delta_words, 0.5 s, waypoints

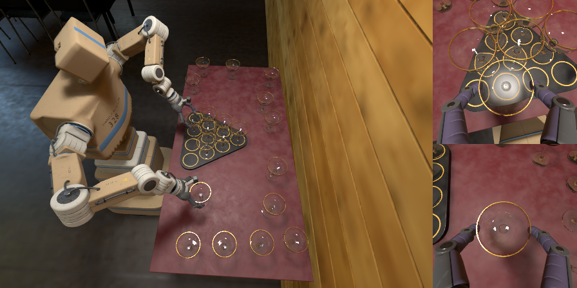R -73 910 341, 51 85 15, 29 -1 -96, 88, tips 0 -54 146, 0 51 147. L -127 895 748, 51 85 -12, -23 0 -97, 84, tips 0 53 146, 0 -48 147. Base. Camera 1009, 0 84 55, 100 0 0

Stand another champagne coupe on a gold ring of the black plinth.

R up 1 close 19t500516500i500477499 L down 2 close 14t500496500i500505500 B500500500
